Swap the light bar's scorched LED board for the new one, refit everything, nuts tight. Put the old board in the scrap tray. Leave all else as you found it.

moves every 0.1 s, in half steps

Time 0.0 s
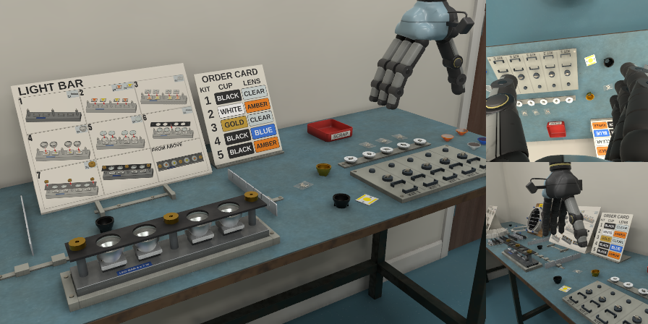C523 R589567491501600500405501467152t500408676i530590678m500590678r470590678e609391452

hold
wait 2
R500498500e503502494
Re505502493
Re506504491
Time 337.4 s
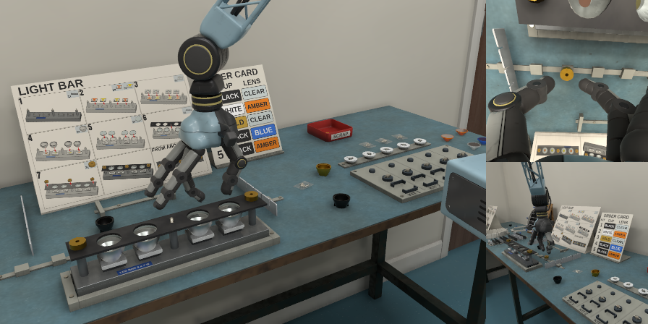C523 R479614477500600500411500454038t500468676i530625657m500529678r470624657e557462457

R500520500
hold
R500498500
hold
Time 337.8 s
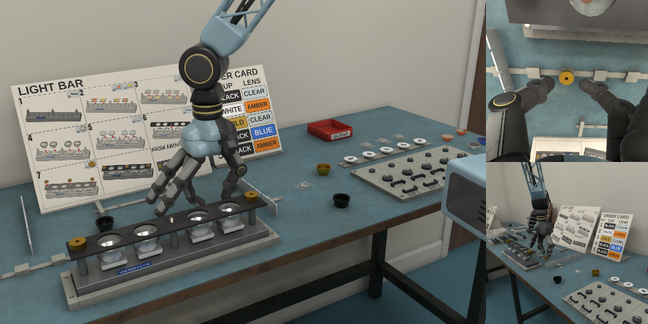C523 R479616477500600500411500454038t500468676i530625657m500529678r470624657e556463457

R502506500
R500516498
R500524498
R500522500
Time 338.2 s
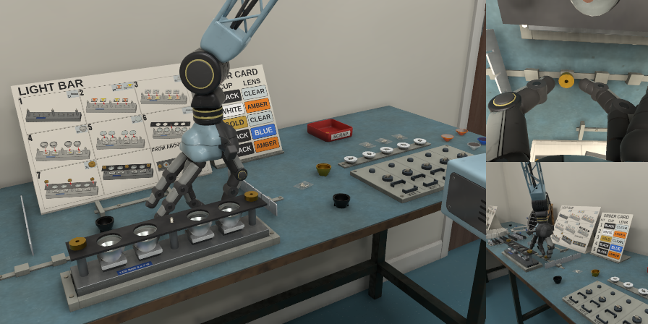C523 R479619477500600500411500454038t500468676i530625657m500529678r470624657e554465458

R500514500
hold
hold
hold
Rt500503500m500498500
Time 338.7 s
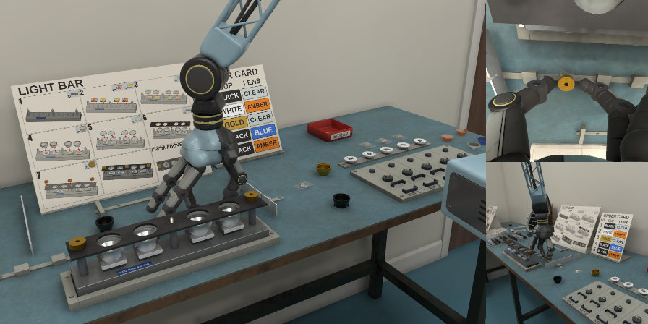C523 R479621477500600500411500454038t500468676i530625657m500529678r470624657e553466458

Rt500506500m500494500
Rt500505500m500491500
Rt500505500m500495500
Rt500505500m500495500
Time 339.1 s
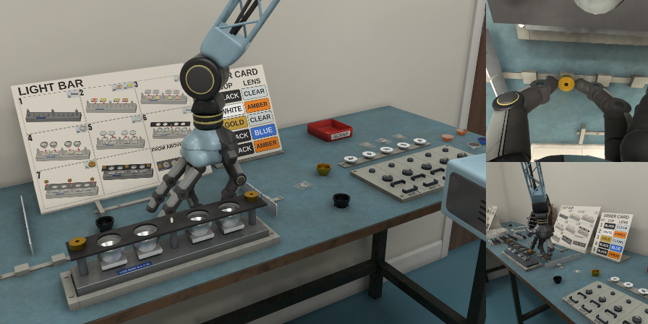C523 R479621477500600500411500454026t500473676i530625657m500522678r470624657e553466458

Rt500505500
Rt500504499i500499501m500493498r500499501
Rt500511496i500496504m500481493r500496504
Rt500518493i500492507m500471487r500493506
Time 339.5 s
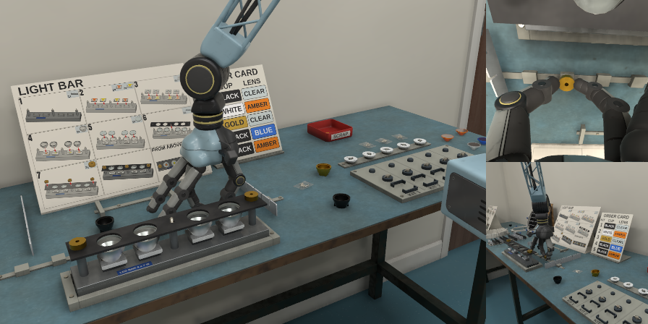C523 R479621477500600500411500454020t500477676i530623659m500520678r470623659e553466458

Rt500516493i500491507m500474488r500492506
R502492500t500517493i500492507m500475489r500492506
R502472500t500515494i500492506m500477490r500492506
R500446500i500492505r500492505
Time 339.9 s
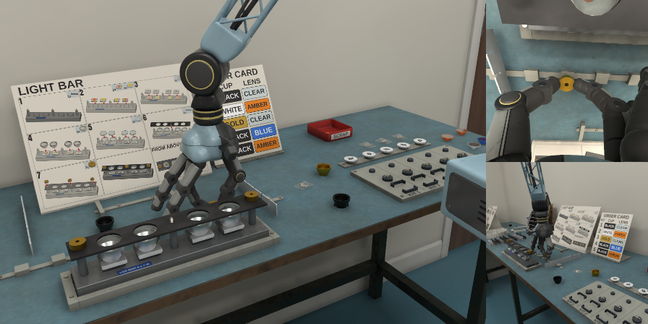C523 R479617477500600500411500454019t500477675i530612667m500519677r470613666e555465458

R500418500i500492505r500492505
R499406496500490500500i500493504r500492505
R495416483500466498500i500493504r500492505
R489440468500440498500i500493504r500492505
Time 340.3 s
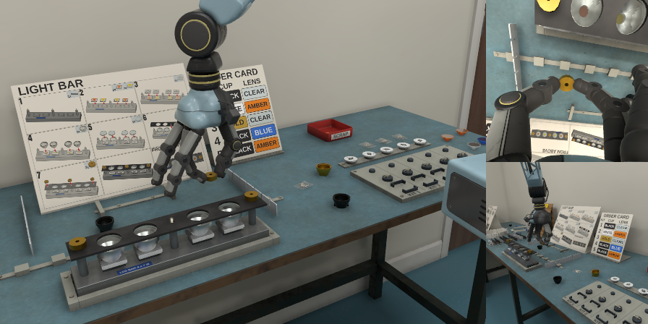C523 R478600474500600500420500439019t500477675i530603672m500519677r470603672e562455454

R485466455500418500500i500494503r500491504
R482484448500404500500
R482494446500398500500i500497501r500495502
R481498444500396500500i500497501
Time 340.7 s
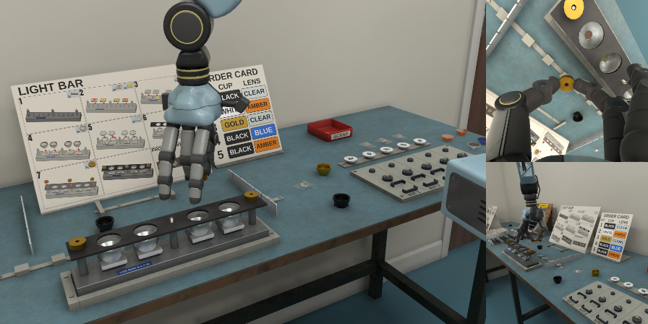C523 R474596464500600500480500402019t500477675i530598675m500519677r470595676e565455457

R481498444500396500500i500496501m500477491
R480498446500396500500
R481500444500398500500
R483500444500398500500t500514495e493532529
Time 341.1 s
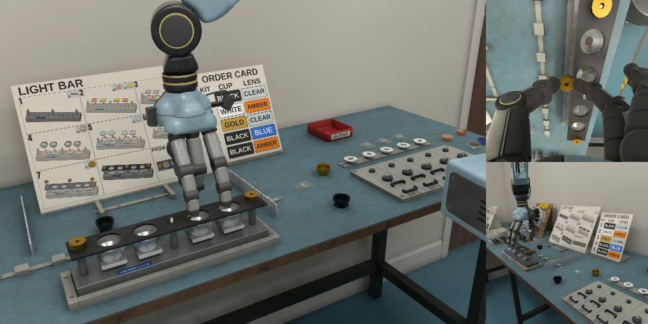C523 R469596452500600501555500416019t500477675i530594676m500520678r470594676e564460462

R482500446500398502500m500478491
R482500448500402502500t500513495
R484500451500412500500
R487498457500422500500
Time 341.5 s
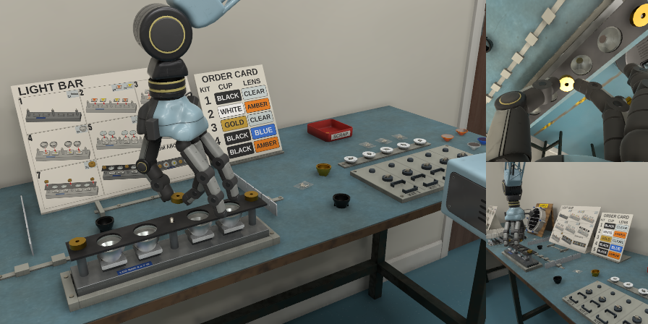C523 R466596441500600501596500471019t500477675i530594676m500520678r470594676e561467467

R488500464498432502500
R491502470498444502500
R492506476500456500500
R495512483500470500500
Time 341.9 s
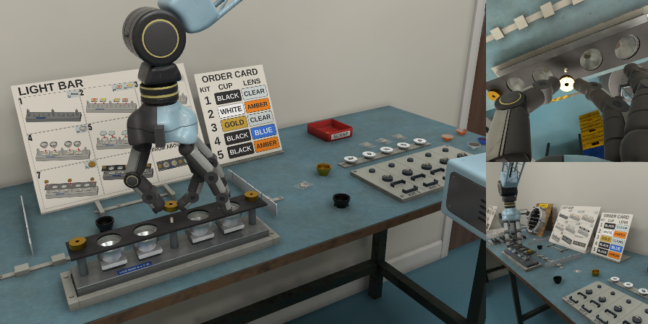C523 R463597435500600500599500511019t500477675i530594676m500520678r470594676e559472469

R498520489500484502500
R501520496500494502500
R500512498500498500500
hold
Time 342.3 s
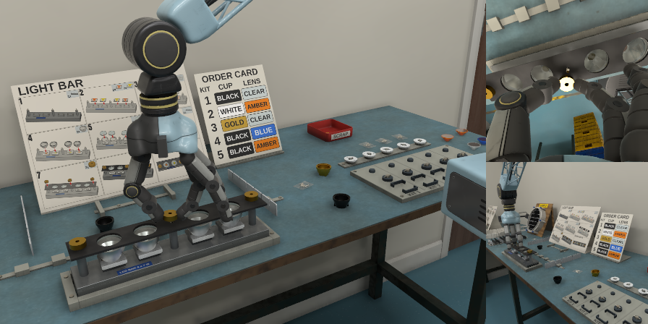C523 R463601434500600500599500516019t500477675i530594676m500520678r470594676e557475470

hold
hold
R500498510
R499500520
R498504522
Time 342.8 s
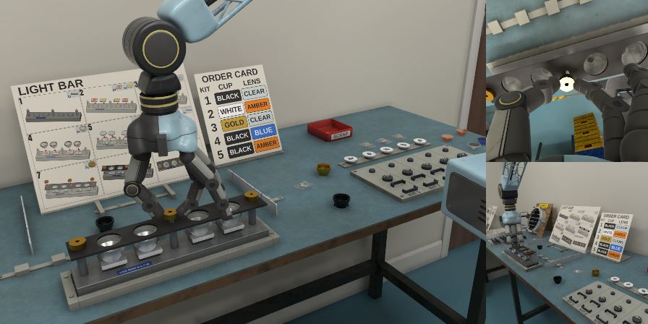C523 R463601435500600500599500516019t500477675i530594676m500520678r470594676e558475470

R500510514
R501512506
R502510502
hold
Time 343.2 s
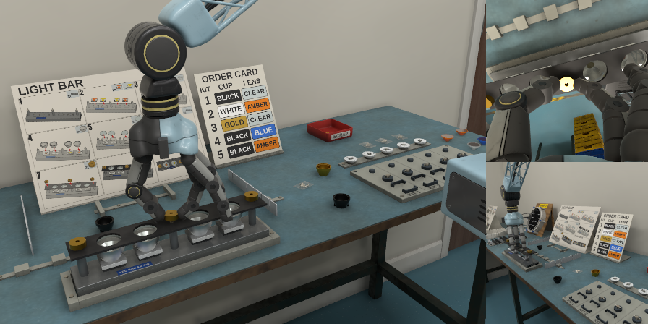C523 R463603438500600500599500516019t500477675i530594676m500519678r470594676e558477471

hold
hold
R500500502500504500500t500515495m500477490
R500500502500512500500
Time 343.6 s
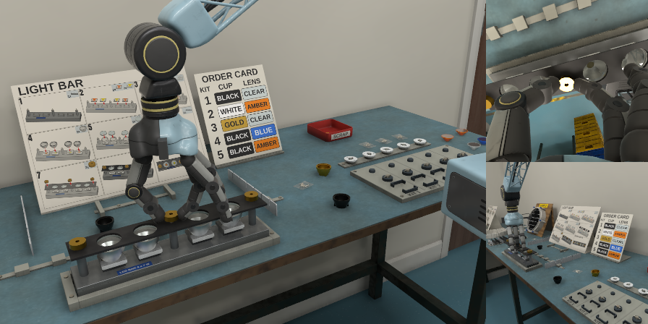C523 R463603438500600500599500514019t500477675i530594676m500519677r470594676e558476471

R500500502500534500500
R500500502500560500500e495482483
R500500502500578500500
R500500502500588500500
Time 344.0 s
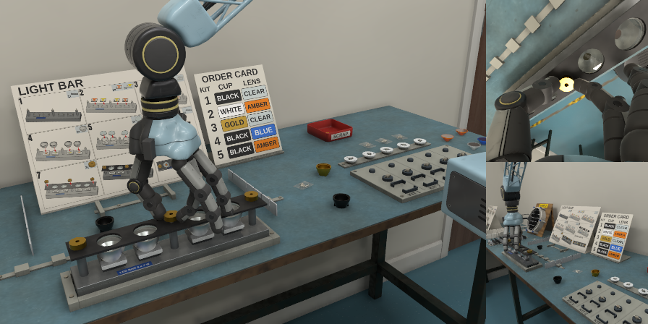C523 R463603438500600500595500468019t500477675i530594676m500519677r470594676e556473467

R500500502500592500500
R500500502500594500500
R500500502500594500500t500513495m500478491
R500500502500596498500
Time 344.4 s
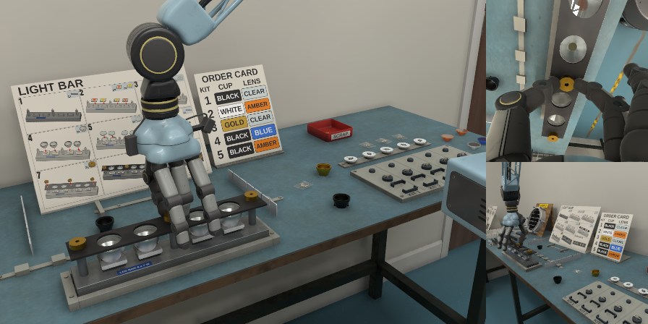C523 R463603438500600500553500415019t500477675i530594676m500519677r470594676e554466459

R500500502500598498500
R500500502500598500500
R502500502500598500500e490480462
R502500502500596500500
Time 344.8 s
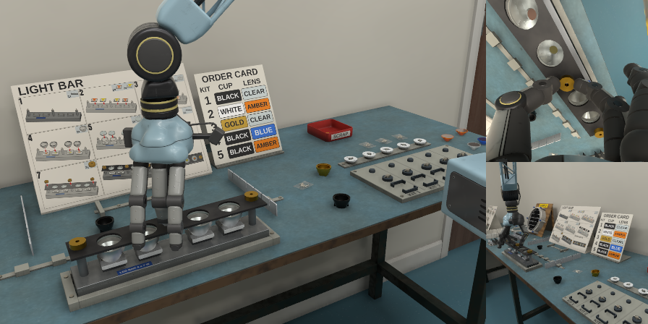C523 R463603438500600500483500401019t500477675i530594676m500520677r470594676e551461450

R502502500500596500500
R502500500500598498500
R502500500500600498500t500514495m500476490
R502502500500600500500
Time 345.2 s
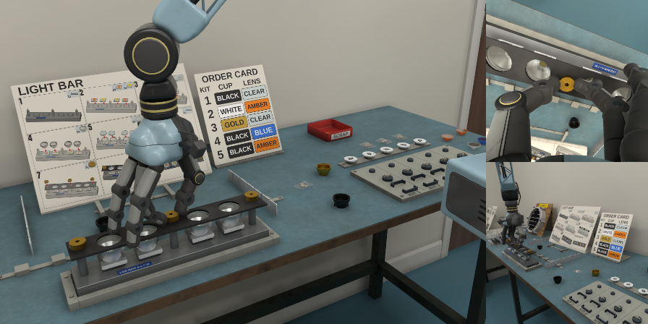C523 R462603438500600500421500439019t500477675i530594676m500520677r470594676e548457440

R502500500500600500500
R502502500498600498500
R502502500500600498500
R502500500500600500500
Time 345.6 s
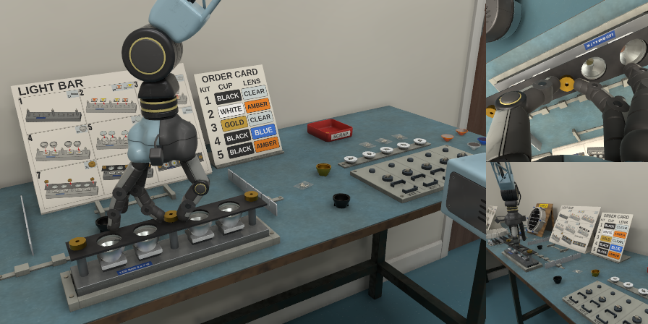C523 R463603438500600500400500509019t500477675i530594676m500520677r470594676e545454430

R502502498500600500500
R502502500500600498500
R500500498500600498500
R500502498500600500500
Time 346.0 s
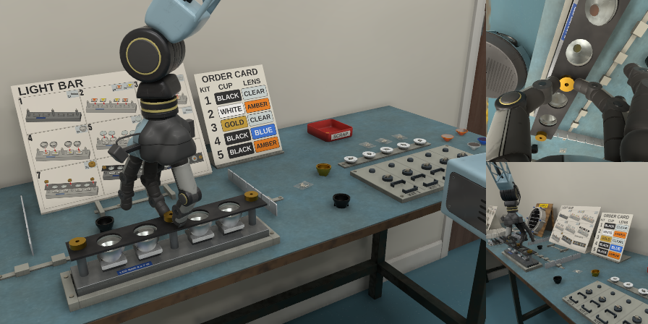C523 R463603438500600500434500575019t500477675i530594676m500519677r470594676e542452420

R502502498500600500500
R500502498500600498500
R500502498500600498500
R500502498500600500500
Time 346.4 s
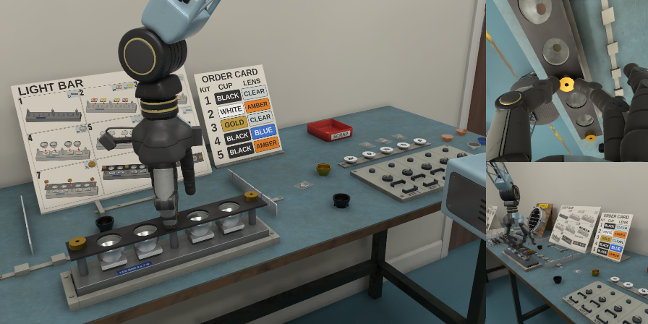C523 R463603438500600500494500600019t500477675i530594676m500519677r470594676e539452410

R500502498500600500500
R500502498500600500500
R500502498500600500500
R500502500500600500500
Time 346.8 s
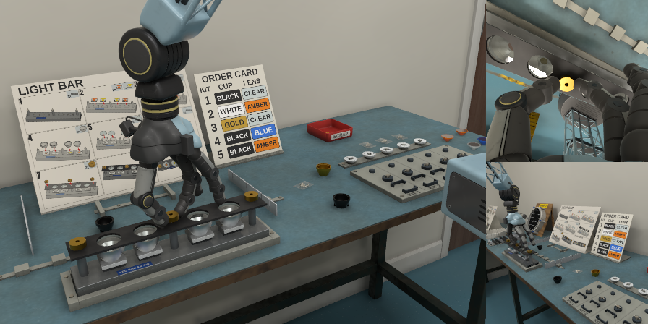C523 R463603438500600500571500571019t500477675i530594676m500519677r470594676e536453400

R500502500500600500500
R500502500500600500500
R500502500500600500500
R500502500500600498500
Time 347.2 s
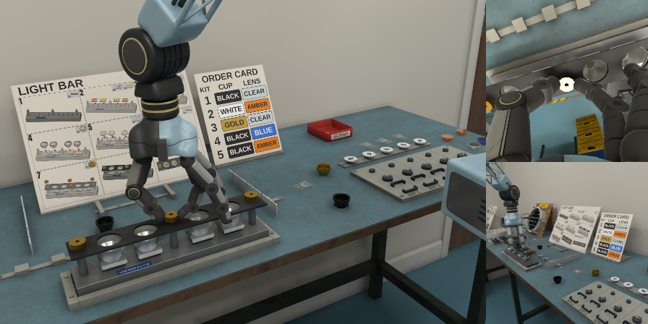C523 R463602438500600500600500503019t500477675i530594676m500519677r470594676e533455390

R500502500500598498500
R500502500500590500500
R500502500500556500500
hold
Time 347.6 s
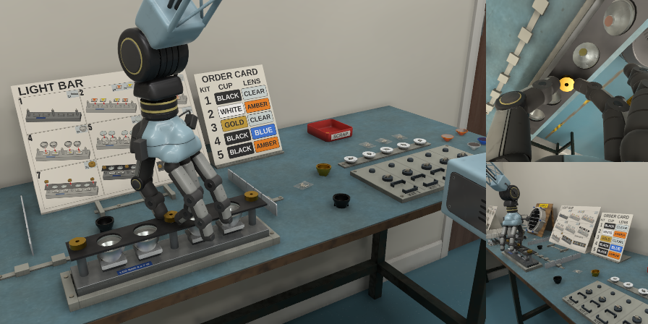C523 R463602438500600500588500452019t500477675i530594676m500519677r470594676e530459381

R502502500500502500500
hold
Rt500510497m500483494
R500498502t500504499m500494498
R500494502500498500500t500499500m500501500e499502492
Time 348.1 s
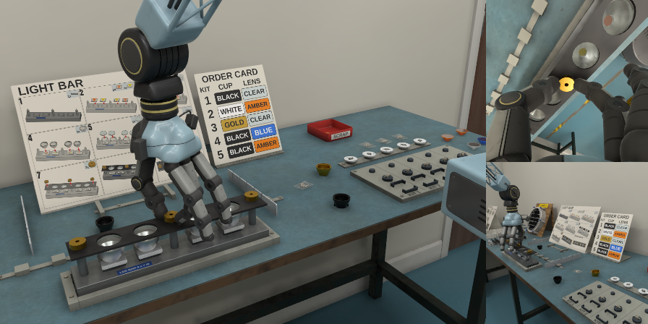C523 R463602438500600500588500452020t500477676i530594676m500520678r470594676e530459381

R500494502e498504486
Rt500499500e496506485
R500498500500496500500t500499500m500500499
R500500500500488500500t500497500i500502499m500502500r500502499
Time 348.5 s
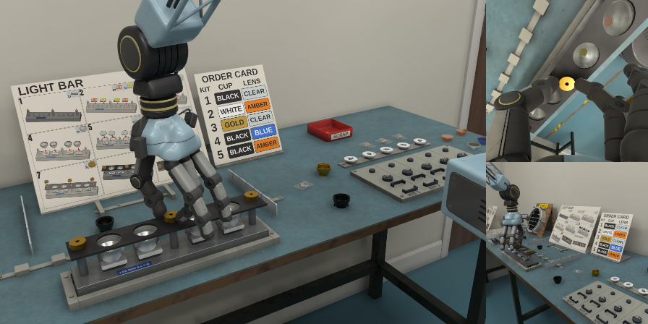C523 R462602438500600500589500454023t500475676i530594676m500522678r470594676e530460379

R500498500500456500500t500494500i500511495m500506500r500511494
R502498500500420500500i500520489m500507500r500520489
R502498502500404500500m500505500r500520488
R502500500500402502500i500516490m500502500r500515490
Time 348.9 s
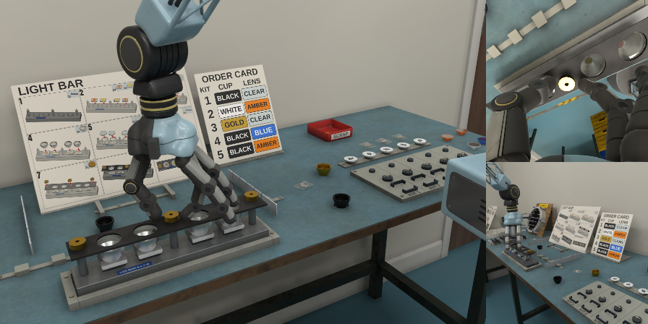C523 R463602438501600500600499502035t500470676i530611667m500528678r470611667e532457385

R500500500500402502500i500512491r500512491
R500500500500402500500i500509493
R500498500500402500500i500504496r500506495
R500498500500402500500i500505496
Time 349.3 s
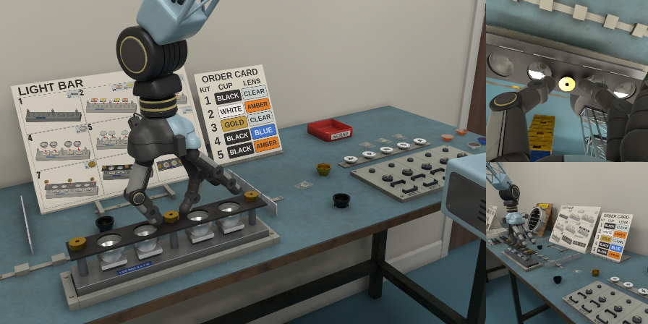C523 R462602438500600500573500569036t500470676i530620661m500529678r470623658e535454395

R502498500500402502500
R500500500498400500500i500504496
R500500500498398500500
R500500500500398502500i500501499
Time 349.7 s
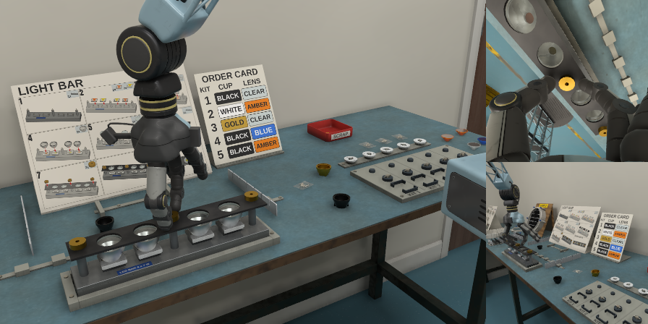C523 R462602438500600500506500600036t500470676i530624657m500529678r470624657e538452406

R502498500500398502500
R502498500500398500500
R502500500500398500500
R500500500500398500500
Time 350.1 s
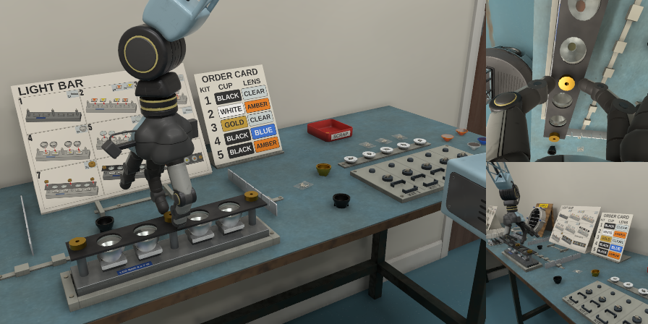C523 R462602438500600500434500575036t500470676i530625657m500529678r470624657e542451416

R502500500500398500500
R500500500498398500500
R500500500498398500500
R500498502500398502500
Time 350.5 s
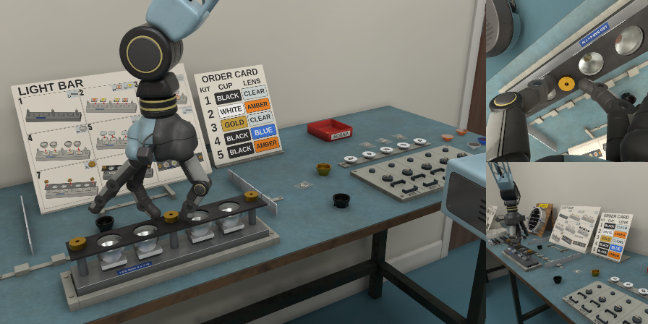C523 R462602438500600500400500508036t500470676i530625657m500529678r470624657e545453426

R502500500500398502500
R502500500500400500500
R502500502500400500500
R500500500500402500500
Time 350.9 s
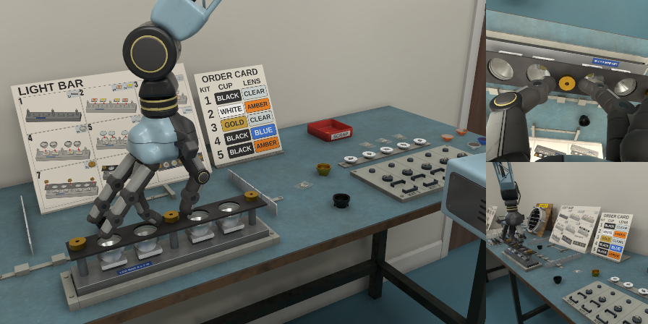C523 R463602438500600500423500437036t500470676i530625657m500529678r470624657e548455437

R500500500500402500500
R500500500500402500500
R500500500500404502500
R502498500500404502500
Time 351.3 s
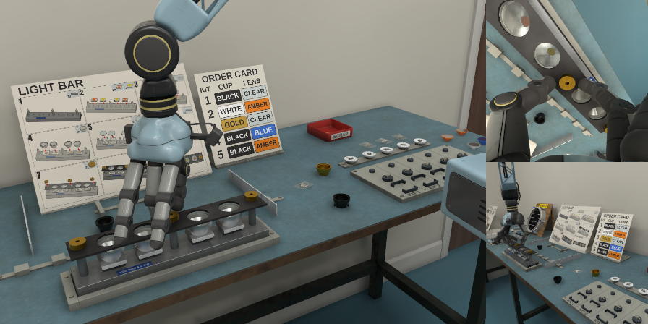C523 R463602438500600500485500401036t500470676i530625657m500529678r470624657e551459446

R502500500500404500500
R500500500500406500500
R500500500500406500500
R500500502500406502500
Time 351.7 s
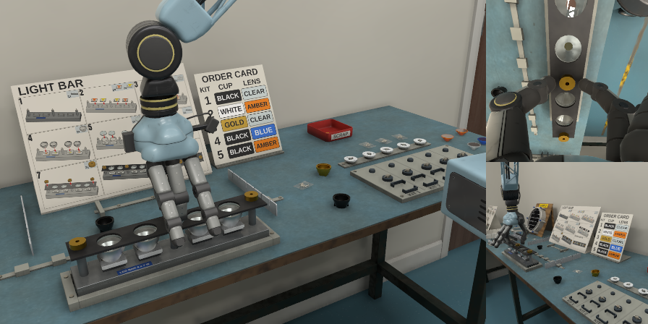C523 R463602438501600500554500416036t500470676i530625657m500529678r470624657e553464456

R500500500500408502500
R502500500500410500500
R500500500500410500500e511536544
R500500500500410502500
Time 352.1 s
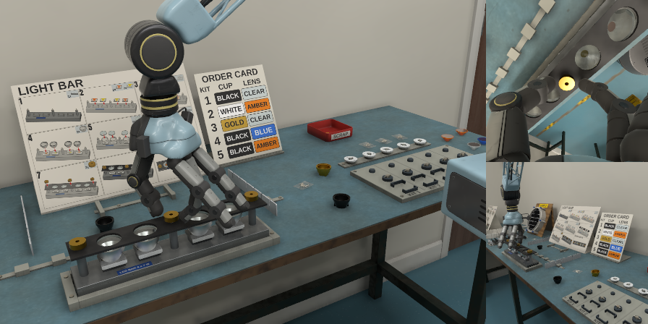C523 R463602438500600500595500470036t500470676i530625657m500529678r470624657e556470465

R502502500500412502500
R500500500502434500500
R500500500500470500500
hold
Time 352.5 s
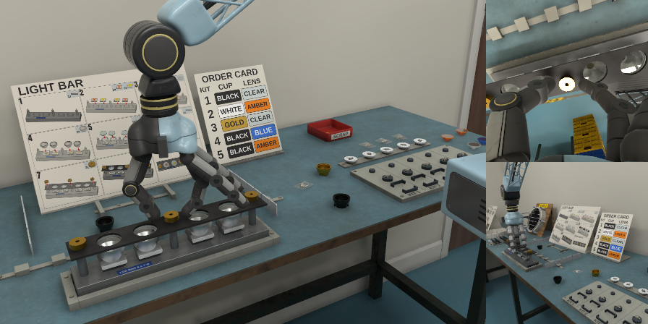C523 R463602438500600500599500517036t500470676i530625657m500529678r470624657e557475470

hold
hold
R500502500t500504500m500497500
R500504500t500505500m500493500
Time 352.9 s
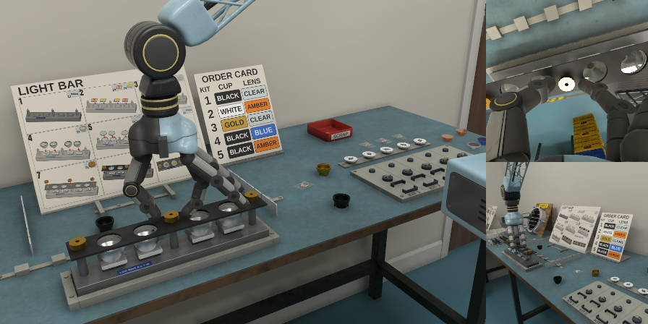C523 R463603438500600500599500516033t500471676i530625657m500527678r470624657e558475470

Rt500505500m500490500
Rt500505500m500495500
Rt500505500m500496500
R500498500500502500500t500501500m500498500
